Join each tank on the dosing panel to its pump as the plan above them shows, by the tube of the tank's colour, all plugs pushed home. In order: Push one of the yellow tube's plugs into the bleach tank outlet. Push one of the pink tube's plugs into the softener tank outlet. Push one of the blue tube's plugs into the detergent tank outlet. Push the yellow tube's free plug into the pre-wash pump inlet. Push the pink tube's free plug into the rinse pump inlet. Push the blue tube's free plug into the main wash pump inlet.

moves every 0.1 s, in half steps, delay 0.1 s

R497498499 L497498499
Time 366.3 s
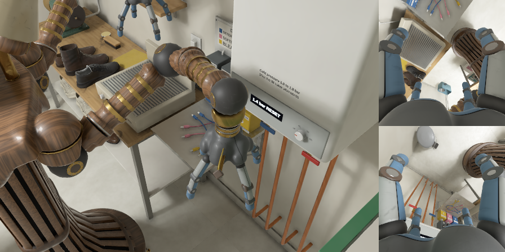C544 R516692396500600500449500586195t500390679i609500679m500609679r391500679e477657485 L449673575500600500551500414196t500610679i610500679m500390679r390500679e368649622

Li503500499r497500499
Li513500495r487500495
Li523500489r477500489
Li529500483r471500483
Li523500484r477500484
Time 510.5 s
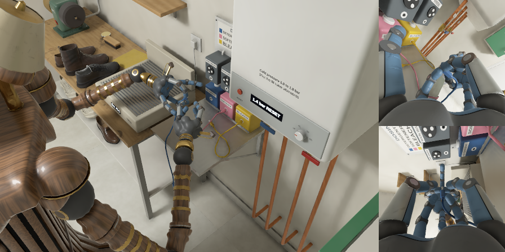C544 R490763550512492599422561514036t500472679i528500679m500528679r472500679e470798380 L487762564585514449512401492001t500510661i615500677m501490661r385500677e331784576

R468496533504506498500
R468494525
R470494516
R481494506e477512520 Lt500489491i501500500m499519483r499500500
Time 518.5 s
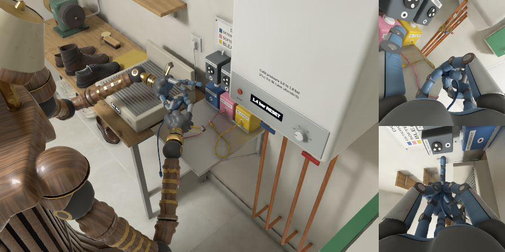C544 R483762558515491598423562518008t500487678i515502679m501515678r487499678e458806392 L487762564585514449512401492000t500510661i615500677m501490661r384500677e331784576

hold
Lt500479478m499530469
hold
hold
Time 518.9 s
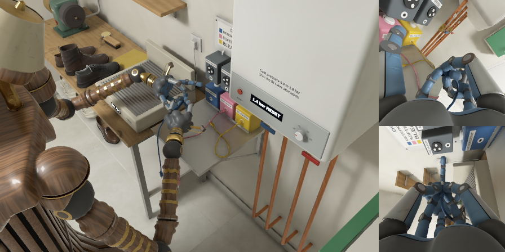C544 R483762558515491598423562518008t500487678i515502679m501515678r487499678e458806392 L487762564585514449512401492000t500510661i615500677m501490661r384500677e331784576

hold
hold
hold
hold
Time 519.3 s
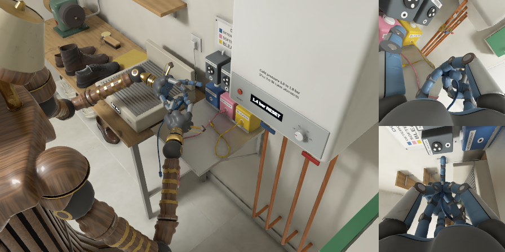C544 R483762558515491598423562518008t500487678i515502679m501515678r487499678e458806392 L487762564585514449512401492000t500510661i615500677m501490661r384500677e331784576

Lt500482483m499525477
Lt500493494m499511492
Lt500501500m500501500
Lt500501500m500499500
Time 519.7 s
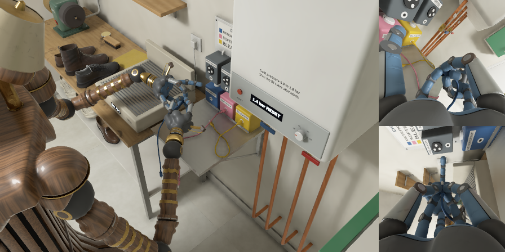C544 R483762558515491598423562518008t500487678i515502679m501515678r487499678e458806392 L487762564585514449512401492001t500510661i615500677m501490661r384500677e331784576

Lt500502500m500498500
Lt500502500m500497500
Lt500506500i504500498m500494500r496500498
Rt500533474i452498458m499454459r545501459 Lt500511501i517500491m499487502r483500491
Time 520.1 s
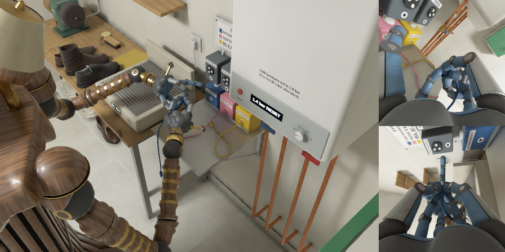C544 R482762558515490598423562518008t500487678i515502679m501515678r487499678e458806392 L487762564585514449512401492006t500513661i615500677m501488661r384500677e331784576

Rt500528480i458498467m499459468r540501468 Li517500491m499486502r481500489
Rt500525483i462498472m499463473r536501473 L499498498t500506501i517500490m499492502r484500490
Li515500489m500498501r489500491
Rr536501472 Li511500491r489500491
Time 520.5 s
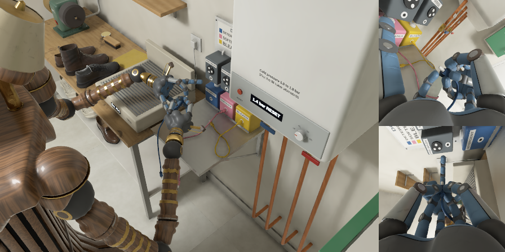C544 R482762558515490598423562518009t500487678i515502679m501515679r487499678e458806392 L487762564585514449512401492029t500523662i635500667m500475663r365500666e331784576

Li509500493r491500493
Lr493500494
Rt500527481i459498469m499461470r538501470 Lr494500495
Rt500530478i456498464m499457465r542501465 L493496499r494500495
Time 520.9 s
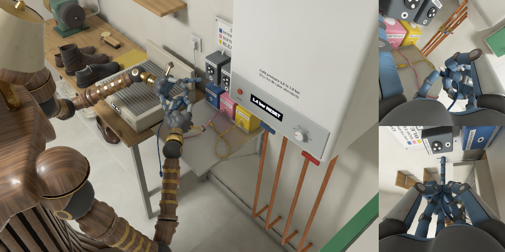C544 R482762558515490598423562518009t500487678i515502679m501515679r487499678e458806392 L487762564585514449512401492028t500523663i645500659m500476663r358500661e331784576

Rt500533474i452498458m499453459r546501459 L486496503i501500499r494500494
L482494505r495500495
Rt500528480i458498467m499459468r540501468 L483496507r499500499
Rt500525483i462498471m499463472r536501472 L483496507
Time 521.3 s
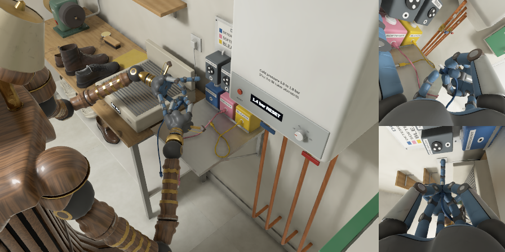C544 R482762558515490598423562518008t500487678i515502679m501515679r487499678e458806392 L485761565585514449512401492028t500523663i646500658m500476663r354500658e330784576

L483496507
R499498498494502494500 L483494507503506505500r499500499
R499498498485506485500 L484492509508514514500
R501510511478510476500 L487492509517522523500
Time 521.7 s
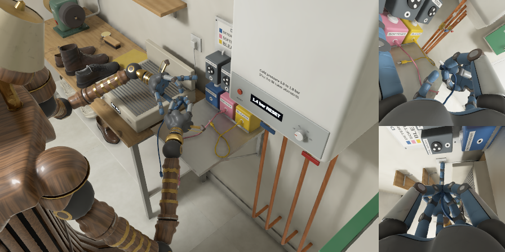C544 R483762558516493599426565516009t500487678i515502679m501515679r487499678e458806392 L481761568583518447515402490028t500523663i646500658m500476663r355500658e328783576

R508526527471512468500t500529479i457498466m499459467r540501467 L489492509523528529500
R515542544467512465500t500532476i454498461m499455462r544501462 L489492509525530529500
R521556555466514466500t500535473i450498456m499452457r547501457 L490490510527530528500
R522562561467514465500 L489490509529530527500
